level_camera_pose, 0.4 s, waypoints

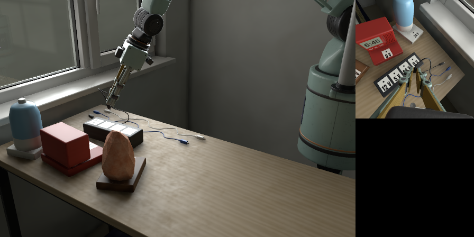R -259 493 1314, -45 89 -4, -21 -6 98, 12. Base. Camera 643, 0 40 92, 100 -1 0
R435623578455589496479494598012 B500500500

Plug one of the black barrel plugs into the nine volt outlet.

R422627575443578475458499591007
